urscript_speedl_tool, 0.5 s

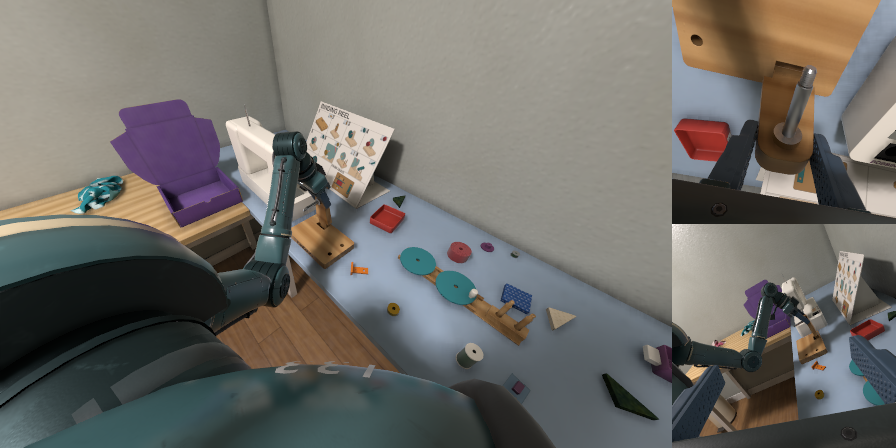R 394 182 64, -69 7 72, 71 27 65, 110. L -45 406 548, 28 92 28, -67 -2 74, 45. Base. Head 32 43. Camera 536, 0 68 73, 100 0 0

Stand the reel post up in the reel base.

speedl(in_tool([0.000, 0.000, 0.000, 0.00, 0.00, 0.00]), a=5) # right
rq_move(0) # right
speedl(in_tool([0.010, 0.000, 0.013, -0.02, 0.00, -0.01]), a=5) # left
rq_move(173) # left
set_base([0.000, 0.000, 0.000])
set_head([0.00, 0.00])
